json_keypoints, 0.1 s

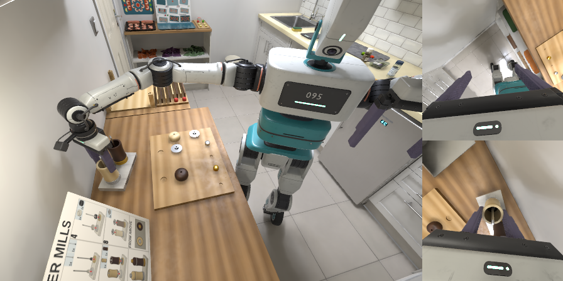R 412 -682 113, -1 0 -100, -22 -98 0, 54. L 342 143 382, 0 0 -100, 0 -100 0, 128. Base. Camera 762 -213 719, -69 -13 -71, -23 97 4
{"right": {"points": [413.1, -682.1, 232.8, 420.2, -646.2, 112.7, 403.8, -718.2, 112.9]}, "left": {"points": [342.0, 143.6, 501.8, 342.4, 69.1, 382.1, 342.4, 217.1, 381.5]}, "base": [0.0, 0.0, 0.000]}

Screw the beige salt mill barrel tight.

{"right": {"points": [413.9, -682.3, 230.8, 425.3, -635.7, 110.7, 402.3, -729.7, 111.0]}, "left": {"points": [344.9, 140.0, 501.7, 344.9, 65.9, 381.7, 344.9, 213.9, 381.6]}}
